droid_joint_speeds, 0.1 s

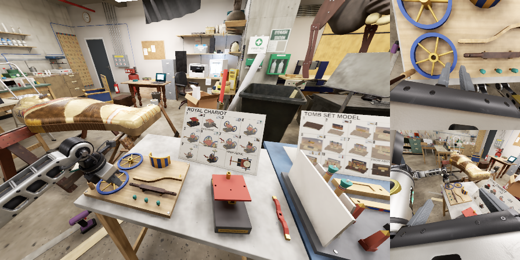R joints 59 48 21 144 -60 88 7, 230 -147 448, 39 87 -29, 90 -29 33, 110. L joints 5 58 1 110 -119 90 2, 412 395 59, 27 -8 -96, -26 -97 0, 22. Torso joints 470. Base. Camera 129 18 489, 86 17 -49, 20 -98 0

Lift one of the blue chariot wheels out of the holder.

[0.00, 0.00, -0.01, 0.00, -0.01, 0.00, -0.01, 0.00, 0.00, 0.00, -0.02, 0.00, -0.02, 0.00, 0.00, 0.80, 0.000, 0.000, 0.000, 0.00]
